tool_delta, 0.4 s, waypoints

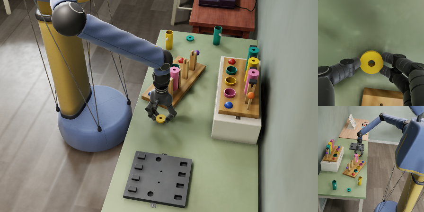R 18 1318 1254, 0 100 0, -90 0 44, 38, tips 0 -31 176, 15 30 178, -15 28 177. Base. Camera 1353, 0 70 71, 100 -1 0

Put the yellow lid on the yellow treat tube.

R473511368500500500485t500512497i500488497m500492498 B500500500
